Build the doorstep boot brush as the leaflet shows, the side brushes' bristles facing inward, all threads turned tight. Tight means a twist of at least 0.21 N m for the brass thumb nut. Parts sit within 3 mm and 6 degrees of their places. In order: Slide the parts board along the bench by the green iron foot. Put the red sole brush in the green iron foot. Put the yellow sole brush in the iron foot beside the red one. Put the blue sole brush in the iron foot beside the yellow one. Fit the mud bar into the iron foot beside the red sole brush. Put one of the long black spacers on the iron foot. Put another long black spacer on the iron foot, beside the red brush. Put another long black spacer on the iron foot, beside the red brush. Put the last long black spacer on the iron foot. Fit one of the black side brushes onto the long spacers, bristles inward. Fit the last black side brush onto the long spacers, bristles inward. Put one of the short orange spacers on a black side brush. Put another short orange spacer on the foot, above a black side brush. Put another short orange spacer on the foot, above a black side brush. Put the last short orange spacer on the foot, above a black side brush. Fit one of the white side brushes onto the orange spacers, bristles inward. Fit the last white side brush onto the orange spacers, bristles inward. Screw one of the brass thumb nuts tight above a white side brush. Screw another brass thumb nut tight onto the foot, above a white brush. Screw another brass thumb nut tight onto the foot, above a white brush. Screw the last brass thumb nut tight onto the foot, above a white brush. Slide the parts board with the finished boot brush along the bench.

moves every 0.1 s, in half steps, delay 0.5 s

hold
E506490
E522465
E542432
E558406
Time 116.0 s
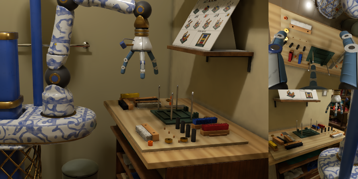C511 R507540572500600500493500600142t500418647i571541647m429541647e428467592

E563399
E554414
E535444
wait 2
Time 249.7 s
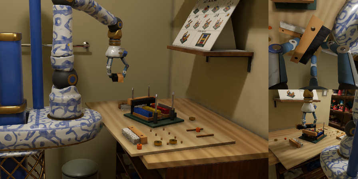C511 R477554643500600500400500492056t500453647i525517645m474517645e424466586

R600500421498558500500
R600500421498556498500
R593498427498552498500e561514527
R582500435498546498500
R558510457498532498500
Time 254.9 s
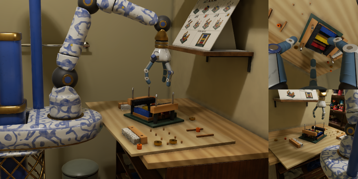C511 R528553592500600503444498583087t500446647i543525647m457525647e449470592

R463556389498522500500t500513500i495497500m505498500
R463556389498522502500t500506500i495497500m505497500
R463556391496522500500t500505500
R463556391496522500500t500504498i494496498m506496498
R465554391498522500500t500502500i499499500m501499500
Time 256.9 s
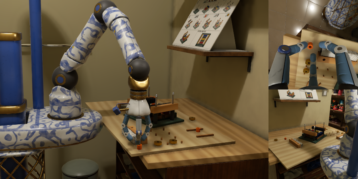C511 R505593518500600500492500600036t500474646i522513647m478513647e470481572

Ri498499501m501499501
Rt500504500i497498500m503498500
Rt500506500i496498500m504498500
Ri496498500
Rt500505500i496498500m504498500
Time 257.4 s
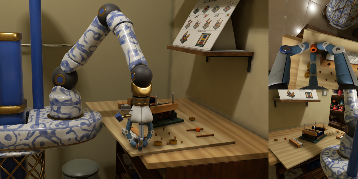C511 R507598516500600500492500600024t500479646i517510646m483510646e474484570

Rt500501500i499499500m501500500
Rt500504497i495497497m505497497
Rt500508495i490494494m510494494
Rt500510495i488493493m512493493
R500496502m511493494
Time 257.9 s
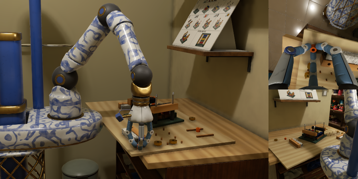C511 R507598516500600500492500600015t500485647i513508647m486508647e474484570

R501480506
R506460519500498500500
R514448550500496500500
R522444583500492500500
R528442602500490500500
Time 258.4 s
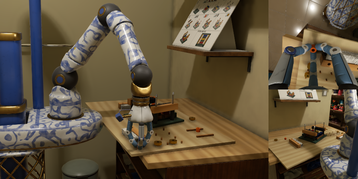C511 R507598517500600500492500600012t500486646i512508646m488508646e474483570

R529440608500490502500
R529440610502490502500
R531440612502490500500
R531440610502490500500
R531438610502490500500e462488528
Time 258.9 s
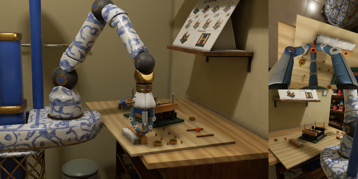C511 R511585532501600499488501599012t500486646i512508646m488508646e464476580

R531440610502490500500
R531440610502490500500i490492494m510493494
R527446598502492502500
R523456581502494502500
R516480554500496500500
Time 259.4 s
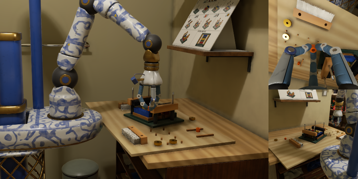C511 R519569561500600499479501598012t500486646i512508646m488508646e451470589

R509502529
R503508510502498500500
hold
hold
R502510500
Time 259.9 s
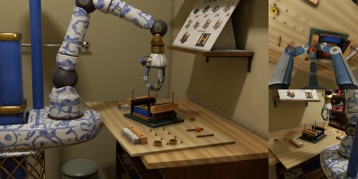C511 R525557584500600499473501596012t500486646i512507646m488507646e448470593

R502518500498500500500
R502522500
R500518500
R500516500
R498514500
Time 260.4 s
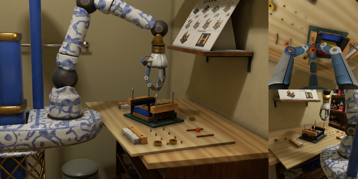C511 R525559586500600500472500596012t500486646i512507646m488507646e449470594

hold
R500502498
hold
R500500500
R500504500m509492495
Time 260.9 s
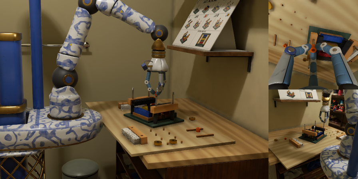C511 R525564586500600499472501596012t500486646i512507646m488507646e450470595

R500524500
R500544500
R500554500
R500550500
R500532500
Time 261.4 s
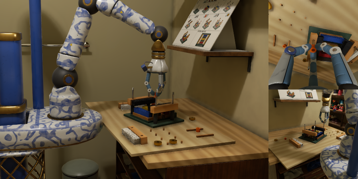C511 R526564586500600499472501596012t500486646i512507646m488507646e451471595

hold
hold
R500498500t500507497i492495496m507495496
Rt500502499i497498499m503498499
R500498500t500499500i501500500m499500500
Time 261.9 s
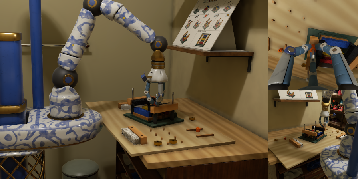C511 R526576586500600499472501596012t500486646i512507646m487507646e456473597

R500494500t500499500i501501500m499501500
R500474500t500499500i502501500m498501500
R500450500t500498500
R500422500t500495500i504502500m496502500
R502412504t500495500i504502500
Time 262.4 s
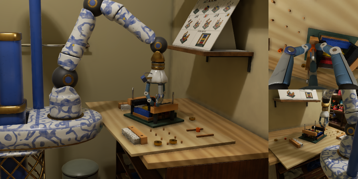C511 R526575586500600499472501596015t500485647i513507646m487507646e455472597

R501432526500502502500m497502500
R502466555500504502500t500499500m499501500
R505492589500506500500
R506504616500508500500
R506508632500508500500e513512546
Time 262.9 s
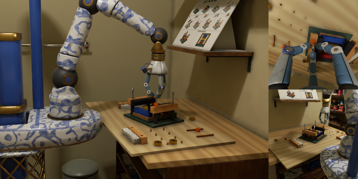C511 R526561586500600499472501596024t500480647i517510646m483509646e449470594

R506510636502508500500e516514552
R506510636502508500500
R506508634502508500500
R506508634502508498500
R506510634502510498500
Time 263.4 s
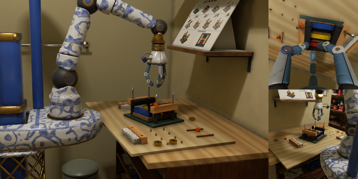C511 R527557610500600498477501597026t500479647i518510646m482510646e449471600

R506510634502510498500
R508510634502508500500
R507516626502508500500e526550570
R507530612502508498500
R504554585502506498500
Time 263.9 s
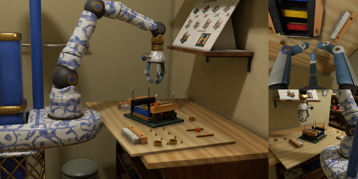C511 R528559642500600499484501599026t500479647i518510646m482510646e454475612

R505578557
R505602529
R503614510
R500598500
R500568498
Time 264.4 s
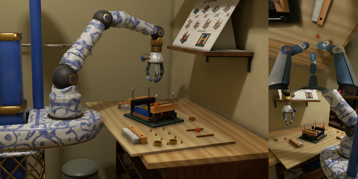C511 R529567676500600499492501600026t500479647i518510646m482510646e462490632

R500534496
hold
hold
hold
R500500500
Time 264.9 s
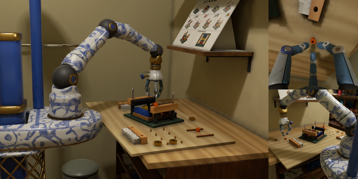C511 R529591680500600499492501600026t500479647i518510646m482510646e467498638

R498502500t500501500
R494516497i499500500
R491528495t500503500i498499500m502499500e495506509
R494522497t500506500i496498500m504498500
Ri496498500
Rt500506500i496498500m504498500
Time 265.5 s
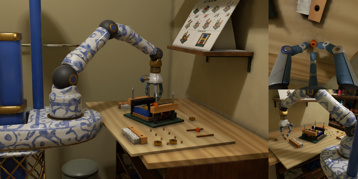C511 R529593680500600500492500600026t500479647i518510646m482510646e467498638

Rt500506500i496497500m504498500
Rt500501500i496497500m504498500
Rt500503498i496497498m504497498
Rt500507496i491495495m508495495
R500498498500502500500t500511494i487493492m512493493
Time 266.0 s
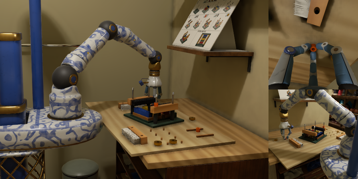C511 R528597679500600500492500600016t500485647i514508647m485508646e466499639

R499478492500508500500
R496454479500520500500m511494494
R490432450500548500500
R483418419500576500500
R479412403500592500500
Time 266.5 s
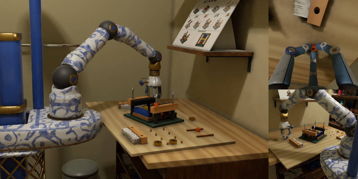C511 R528597679500600500492500600013t500487647i513507647m487507646e466499639

R480410399498596502500
R480410397498598502500
R482412399498598502500e450454450
R483418407498590502500e455462452
R485432420498578502500e465470456
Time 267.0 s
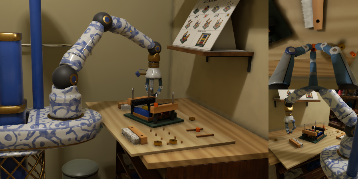C511 R525580665501600501540499591012t500488646i513508647m487507646e457486630

R489462442498554502500e477482471
R494490469498530502500
R499502490498512500500
R500502496
hold
